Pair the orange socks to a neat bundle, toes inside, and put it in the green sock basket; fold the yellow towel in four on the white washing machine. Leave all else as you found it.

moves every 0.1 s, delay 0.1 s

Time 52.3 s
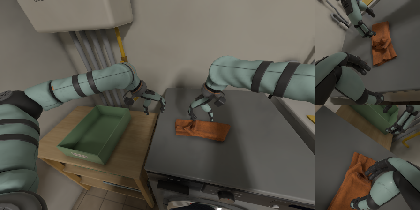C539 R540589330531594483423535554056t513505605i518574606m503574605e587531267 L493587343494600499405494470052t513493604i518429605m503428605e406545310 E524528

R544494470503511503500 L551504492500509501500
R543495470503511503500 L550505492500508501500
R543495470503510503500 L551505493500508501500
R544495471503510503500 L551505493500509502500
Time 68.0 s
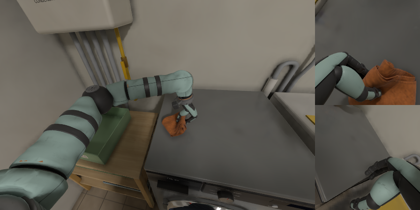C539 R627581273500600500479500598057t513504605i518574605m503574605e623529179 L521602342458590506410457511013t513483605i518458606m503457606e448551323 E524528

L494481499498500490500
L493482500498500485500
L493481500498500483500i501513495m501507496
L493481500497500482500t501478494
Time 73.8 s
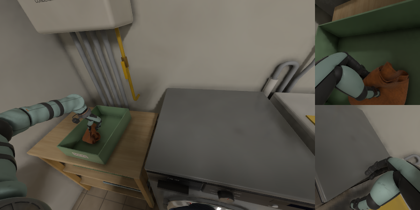C539 R627581273500600500479500598057t513504605i518574605m503574605e623529179 L398632360465590475425457450009t510482605i517462604m507460607e387554295 E524528

L518511511
L515508509m497508495
L509502505t503483496i500500499m497499498
Lt502499499i501478503m498481501
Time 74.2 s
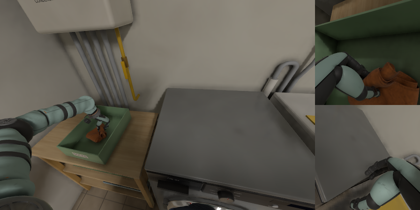C539 R627581273500600500479500598057t513504605i518574605m503574605e623529179 L406638365465590475425457450009t510482605i517461604m505460607e392561300 E524528

L501497500t502510499i501468501m500468500
L501496500t502514499i500470499m501476499
Li499480496m501483497
Lt500505500i500492498m501494498
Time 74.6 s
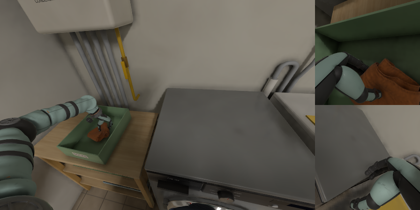C539 R627581273500600500479500598057t513504605i518574605m503574605e623529179 L407637366465590476425457450043t512489605i518435607m503433607e393561301 E524528

hold
hold
Li500501500
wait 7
L502492500
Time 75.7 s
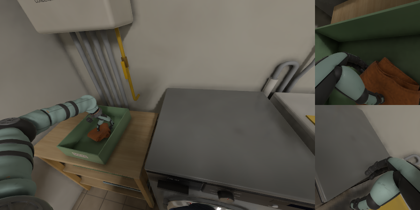C539 R627581273500600500479500598057t513504605i518574605m503574605e623529179 L407637366465590476425457450054t512494605i518427605m504427605e393561300 E524528

L505485502
L506481502
L505480502
L504481501502500497500
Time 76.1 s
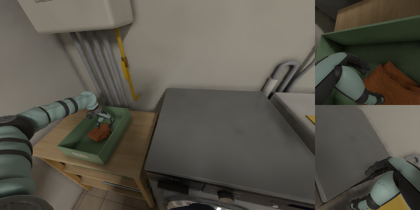C539 R627581273500600500479500598057t513504605i518574605m503574605e623529179 L409632367464590476425457449054t512494605i518427605m504427605e393559301 E524528

L504481499504500494500
L504473496506500491500
L506465495508500488500
L506460495509500487500
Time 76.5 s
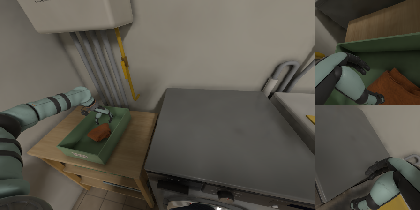C539 R627581273500600500479500598057t513504605i518574605m503574605e623529179 L411624367472594481422466447054t512494605i518427605m504427605e389553297 E524528

L506460495509500486500
L506463495508500487500
L505467496507500488500
L504474497505500491500
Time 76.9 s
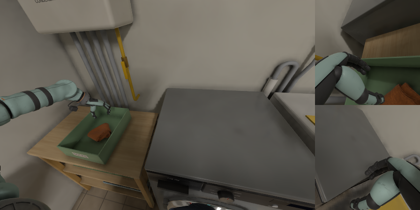C539 R627581273500600500479500598057t513504605i518574605m503574605e623529179 L415607366491599494418489444054t512494605i518427605m504427605e384543289 E524528

L503482498504500494500
L501490498502500496500
L500496498
hold
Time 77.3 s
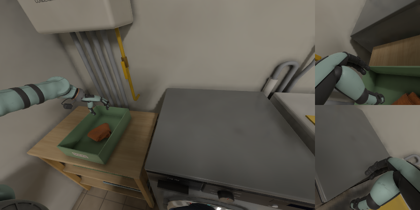C539 R627581274500600500479500598057t513504605i518574605m503574605e623529179 L416599366501600500417501444054t512494605i518427605m504427605e383538286 E524528

hold
Li499499501m500501500
Lt500504500i498495501m500511497
Lt500510500i497490500m500527484
Lt500514499i496487498m501532469
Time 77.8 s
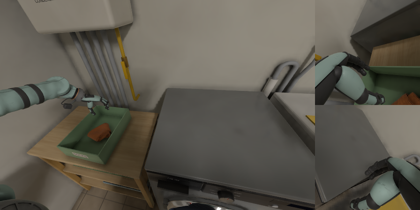C539 R627581274500600500479500598057t513504605i518574605m503574605e623529179 L417599366501600500417501444055t512496605i516424606m503434603e383538285 E524528

Lt500512498i497489498m502523466
hold
hold
Lm500501495
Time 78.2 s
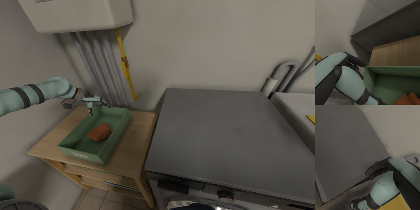C539 R627581274500600500479500598057t513504605i518574605m503574605e623529179 L416599366501600500417501444060t512509603i513411604m505463567e383538286 E524528

Lm500500496
hold
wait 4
Rt500498500i499502500m500496499
Rt500494500i498507500m500481492
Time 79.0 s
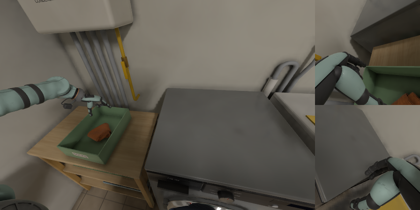C539 R627581274500600500479500598057t513504605i518574605m503574605e623529179 L416599366501600500417501444061t512510603i513411604m505463563e383538286 E524528

Rt500489499i496511499m501469477
Rt500488499i496512498m502469466
Rt500491499m502482468
hold
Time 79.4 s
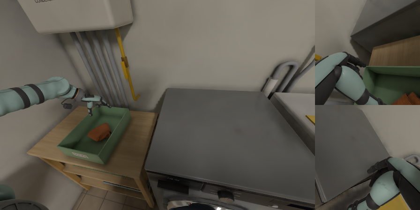C539 R627581274500600500479500598057t513494604i514586605m504543583e623529179 L416599366501600500417501444061t512510603i513411604m505463563e383538286 E524528

Rm500499492
Rm500500497
Rm500500498
hold
hold
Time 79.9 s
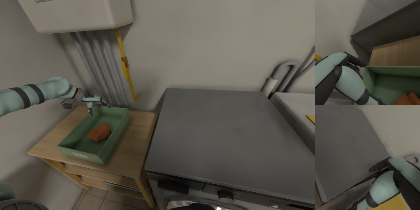C539 R627581274500600500479500598060t513490603i513589604m505537562e623529179 L416599366501600500417501444061t512510603i513411604m505463563e383538286 E524528

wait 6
R499501506501502500500t500503501i500491502 L508497499500499500500t501490501i500504501
R497503514501504500500t500509501i500486501 L517496500500497500500t501485502i500509502
R496506522502505500500t500511501i500485501 L528495501500496500500t500483501i500511501
R495509529502507500500t500512500i500488500 L538493502500495500500t500486500i500513500
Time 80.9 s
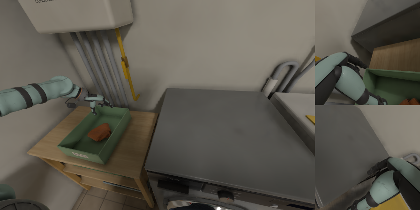C539 R626583278500600501483499599049t513496605i513578605m505537562e624529182 L422599366501600500419501442047t513499604i513417605m505463563e383538286 E524528

R494511536503509500500t500511500i500494500 L544492503500493500500t500495500i500511500
R493512540503509500500t500511500i500495500e506501538 L548491503501492500500t500496500i500506500
R493511537503509500500t500502500i500496500 L550491502501492499500t500497500i500505500
R493508532503508500500t500506500i500491500m500500498 L550490501500492499500t500499500i500502500e515509521
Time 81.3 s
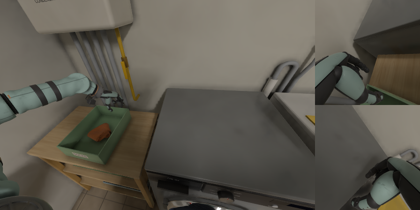C539 R623588294500600504496496600031t513509605i513569605m505537562e627531195 L441596368500600500425500433031t513490604i513430605m505463563e385541291 E524528

R495507524503506500500t500502500i500499500m500501500 L549491498500492500500t500493500i500508500m500500498
R497504517502505500500t500503500m500500501 L549491494500492500500t500501500i500501500m500500499
R498501508m500500501 L548492489500491499500t500493499i500507499
L547493483500491499500t500502500i500499500m500500501
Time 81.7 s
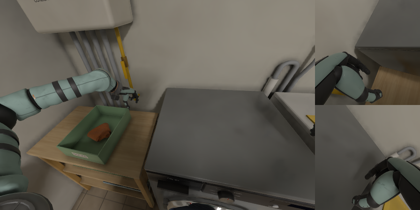C539 R622591304500600506504494600027t513511605i513566605m505537562e627531206 L461593367500600500433500426025t513486604i513435605m505463561e392545299 E524528

L545494477501491499500
L542495473501491499500
L539496468501491499500
L535497464501492499500
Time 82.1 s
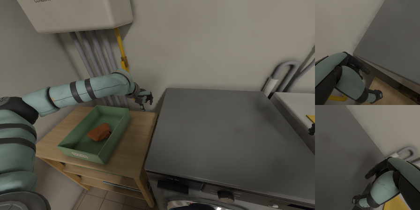C539 R621591304500600507505493600027t513512605i513567605m505537562e627531206 L483591357501600501445501417026t513488604i513434605m505463562e399547307 E524528

L531498460501492498500
L529499457501492498500
L527499456501493499500
L525499455501493499500
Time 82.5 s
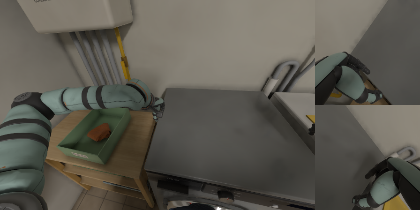C539 R621591304500600507505493600027t513512605i513567605m505537562e627531206 L497591340502600504455505411027t513488604i513434605m505463562e408548313 E524528

L524499455501493499500
L524499456500493499500
L522500459500493499500
L519499463501494500500
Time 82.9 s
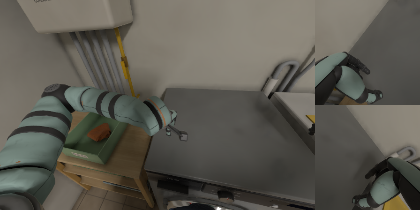C539 R621591304500600507505493600027t513512605i513567605m505537562e627531206 L506591323503600506463506407027t513488604i513434605m505463562e424547320 E524528

L514499472500495500500
L510499480500497499500
L504499489
hold
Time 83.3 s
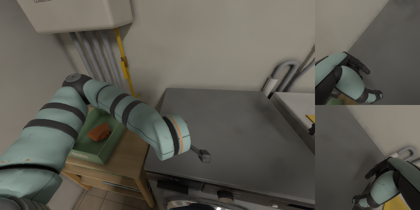C539 R621591304500600507505493600027t513512605i513567605m505537562e627531207 L514591310503600508470508405027t513488604i513434605m505463562e441542322 E524528

L498499500499499500500
hold
L499498499500500500500
hold
hold
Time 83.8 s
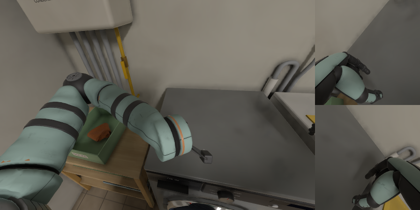C539 R621591304500600507505493600027t513512605i513567605m505537562e627531206 L514591310503600507471508405027t513488604i513434605m505463562e442541322 E524528

E492502
E469507
E436514
E404521
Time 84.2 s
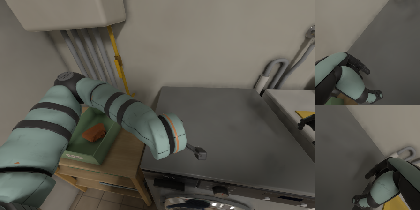C540 R618591309500600507501493600027t513512605i513567605m505537562e628531211 L510591310502600507474508404027t513488604i513434605m505463562e438541320 E521529

E383525
E379526
E393523
L500499499 E422517
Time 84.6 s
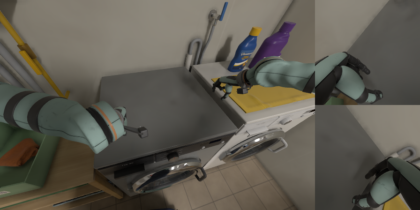C547 R564588356496600506452493588027t513512605i513567605m505537562e619528275 L469588305499600507524508403027t513488604i513434605m505463562e401538279 E492535

hold
hold
hold
hold
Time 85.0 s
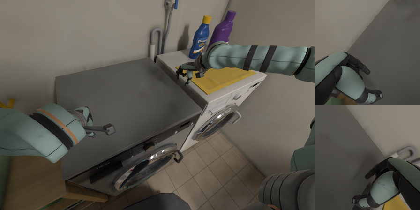C549 R537587367495600505436493576027t513512605i513567605m505537562e607528299 L454587298497600507543508410027t513488604i513434605m505463562e392537259 E480538

hold
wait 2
B500498500
B502490498
B505479496
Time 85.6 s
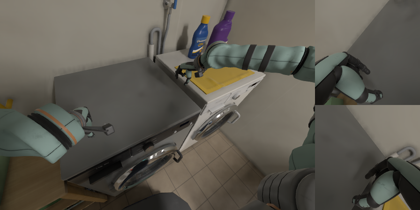C549 R536587367495600505436493576027t513512605i513567605m505537562e607528299 L454587298497600507543508410027t513488604i513434605m505463562e393537258 E480538

B507468495
B509457493
B511449492
B512443491
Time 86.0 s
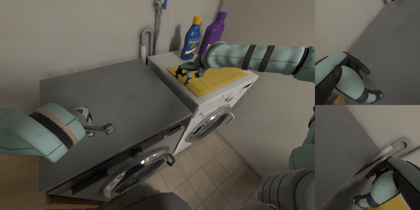C549 R537587367496600505436493576027t513512605i513567605m505537562e605528298 L454587298498600507543507410027t513488604i513434605m505463562e391537257 E480538

B513439490
B513437489
R500498499 B513438489
B513441490
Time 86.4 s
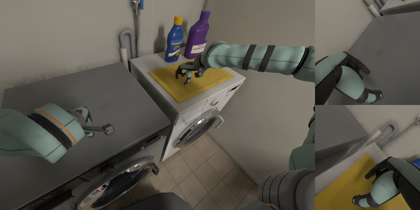C549 R536587367495600505436493576027t513512605i513567605m505537562e607528299 L454587298497600507543508410027t513488604i513434605m505463562e393537258 E480538

B512446491
B510453492
B508462494
B506473496
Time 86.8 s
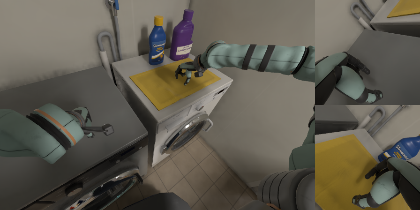C549 R536588367495600505436493576027t513512605i513567605m505537562e604527297 L453587297497600507543507410027t513488604i513434605m505463562e389537256 E480538

B503485497
B501493498
B503490498
B506479497
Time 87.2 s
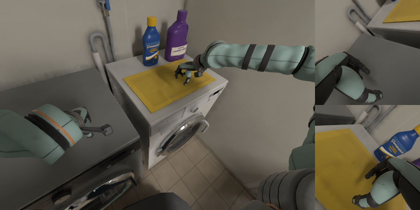C549 R536587367495600505436493576027t513512605i513567605m505537562e606527299 L453587297497600507543508410027t513488604i513434605m505463562e391537257 E480538

B509467495
B512456493
R507502502500500501500 B515447491
B516442491
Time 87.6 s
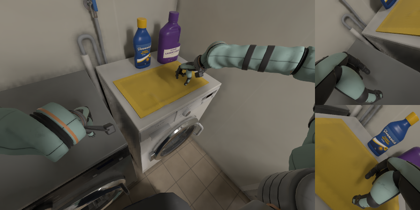C549 R537587367495600505436493576027t513512605i513567605m505537562e605528298 L454587298497600507543507410027t513488604i513434605m505463562e391537257 E480538

B516441490
B516442490
B515445491
B513452492
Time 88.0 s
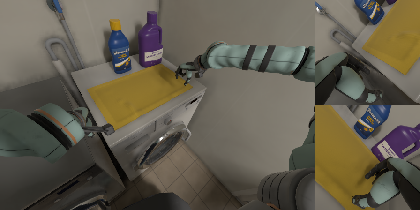C549 R536587367495600505436493576027t513512605i513567605m505537562e604528297 L454587298497600507543508410027t513488604i513434605m505463562e389537256 E480538

B511461493
B508472495
B504484498
hold
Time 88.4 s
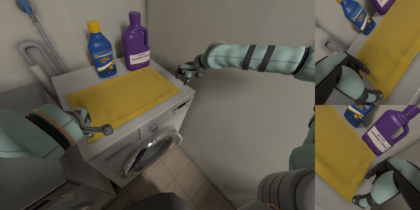C549 R535588366495600505436493576027t513512605i513567605m505537562e604527297 L453587297497600507543508410027t513488604i513434605m505463562e389537256 E480538

hold
R498497498
L501499500
hold
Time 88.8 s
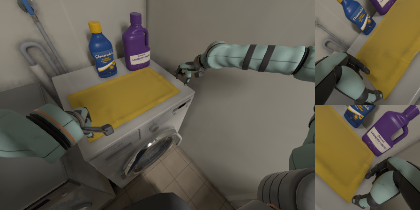C549 R536587367495600505436493576027t513512605i513567605m505537562e607528300 L454587298498600507543508410027t513488604i513434605m505463562e393537259 E480538

hold
hold
hold
hold
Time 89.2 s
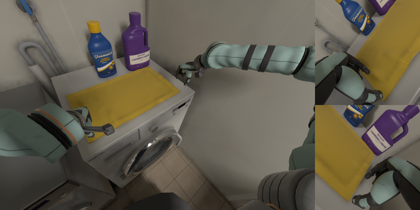C549 R536587367495600505436493576027t513512605i513567605m505537562e607528299 L454587298497600507543508410027t513488604i513434605m505463562e392537258 E480538

hold
R497507500 L498507501
R494516502 L495516503
R491523503500500499500 L492524505499500500500
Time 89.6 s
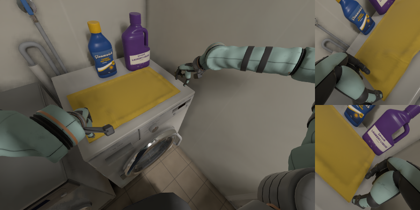C549 R536589367495600505436493576027t513512605i513567605m505537562e606528300 L453589298497600507543508410027t513488604i513434605m505463562e392539258 E480538

R491528503500501499500 L491528506
R493526502 L493526504
R496522500500500500500 L496522501
R499519499 L499519499500501500500
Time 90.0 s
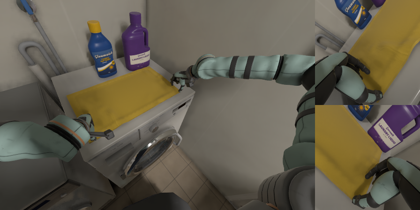C549 R532602369496600505436494577027t513512605i513567605m505537562e603532304 L450602301497600506543506410027t513488604i513434605m505463562e390549257 E480538

R499516499t500503500i500497500 L500516499t500497500i500503500
R499508499t500505500i500495500 L500509499t500495500i500505500
R499503500 L499502500t500495500i500505500
R498503502501500500500t501505500i500495500 L498501502501500500500t500495500i500505500
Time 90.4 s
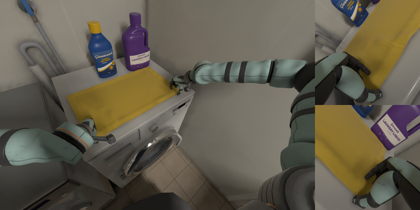C549 R532607370496600505436494577025t512513605i513564605m505537562e601535307 L450607301497600506542506410023t513486604i513437606m505463562e390555257 E480538

R497503503i500495500 L498501504i500505500
R497502503499500499500i500495500 L498501504499499499500t500495500i500506500
R497502504496500497500t501506500i500495500 L497500504495499498500i500506500
R497501505492500493500i500495500 L496499505490500496500t500494500i500506500
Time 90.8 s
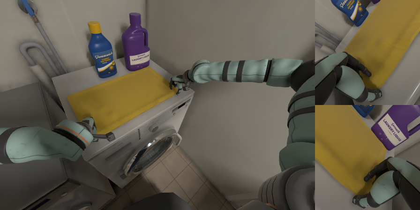C549 R531607371497600503436496577022t512513605i513559605m505537562e599536308 L449607303498600504543505410019t513484605i513442606m505463562e389555257 E480538

R497499504488500490500t500506499i500496500 L497498505486500494500t500495500i500505500
R497499503488500490500t500506500i500497501e475496514 L497498504486500493500t500495500i500505500
R497500503490500491500i500497501 L498498504488500493500t500495500i500505500
R497500502492500492500t500504500i500497500 L499499503490500495500t500495500i500505500
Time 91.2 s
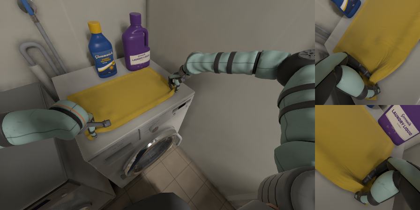C549 R530606372510599488437515576010t513521605i513551605m505537562e592534312 L448607304507599486543484411009t513478605i513450605m505463562e389553255 E480538

R498501501493500494500t500505500i500496500 L499499502492500496500t500494500i501505500
R498501501492500494500t500506500i500496501 L499499503492500496500t500494500i501504500
R498500502492500493500t500506500i500498501 L498499503491500496500t500494500i501504500
R498500501495500495500t500506500i501497500 L499500502494500497500t500493499i500504499
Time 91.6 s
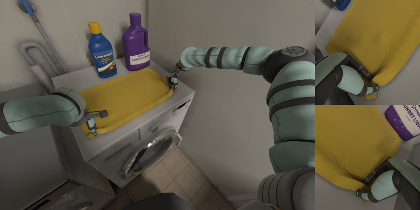C549 R529606373519595477439530573002t513526605i514544605m505537562e585535316 L448607306513595473541470414001t513473605i514456606m505463562e389552256 E480538

R499500500498500498500t500507499i501496499 L500499501t500492499i500505499
R502493496t500503499 L503492496t500495499i500502500
R505485492i500496499 L505485492t501490497i501506498m500500499
R507477491t500507498i500497499 L506477491500500500500t501486495i502513495m500500497
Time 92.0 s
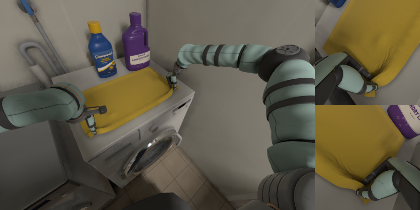C549 R529605373522594474440534572001t513526605i514543605m505537562e582534316 L448605305515594469540466415000t513471605i514456606m505463562e389551256 E480538

R506470491t500512497i501493497m500500498 L506471491t501483494i502514494
R504464493t501517495i502489495m500500497 L505464493t501482494i502514494m500500497e503480502
R502459495t501519495i502487495 L503460496i502514494m500500497
R502458496t501520494m500500497 L501458497
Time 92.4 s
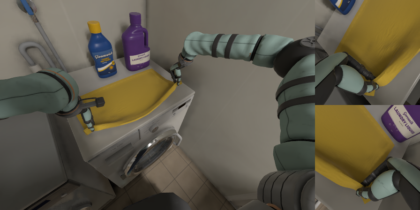C549 R531592370522594474440534572000t513527605i514541605m505537560e586528313 L451592302515594470540466415000t514471605i518459605m505463559e389542256 E480538

R502459496i502487494 L501460496m500500497
R501466497m500500497e496486497 L502467496
R501475497 L501476497m500500498
R500486498m500500497 L500486499m500500498
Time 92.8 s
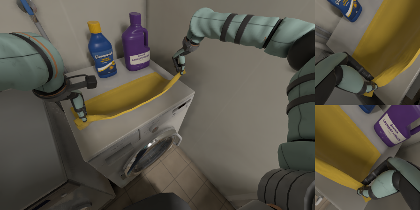C549 R532576369522594474440534572000t512529605i514544606m505537557e588522310 L451576301515594470541466415000t512471605i514458605m505463555e390531254 E480538

hold
Rm500500498 L500499499m500499498
Rm500501498
hold
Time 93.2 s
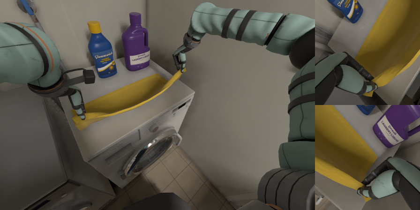C549 R532575369522594474440534572000t512530605i514544606m505537555e587520310 L451575301515594469540466415000t512471605i514458605m505463554e391529254 E480538

hold
R501498498m500500499
hold
R501499499
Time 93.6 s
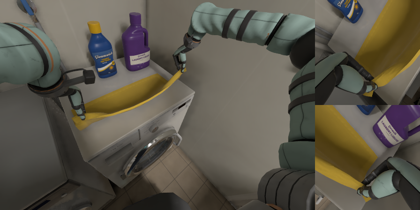C549 R532574369522594474440534572000t512530605i514544606m505538553e588520310 L451575301515594469540466415000t512471605i514458605m505462553e391529254 E480538

hold
hold
hold
hold
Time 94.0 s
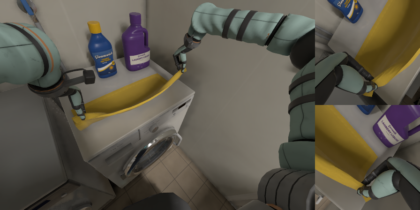C549 R533575369522594474440534572000t512530605i514544606m505538553e588521310 L451575301515594469540466415000t512471605i514458605m505462553e391529254 E480538

hold
hold
R494499505502500501500 L495499505502499501500
R489500512504500503500 L488500511504497502500
R483503520505500505500 L481504517506494504500
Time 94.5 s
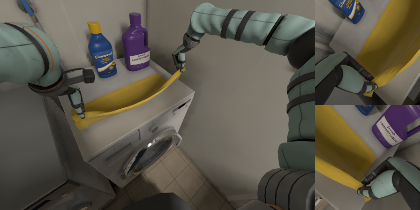C549 R531575371521595476439532573000t512530605i514544606m505538552e587521310 L450575303514595471542468415000t512471605i514458605m505462553e391529254 E480538

R478507525507499506500 L476508523508493505500e497514501
R475514528509499506500 L474514525509492506500e497518502
R476520528509500507500 L474520525509492506500e498520503
R478524526508500507500 L477524523509493506500e498523503
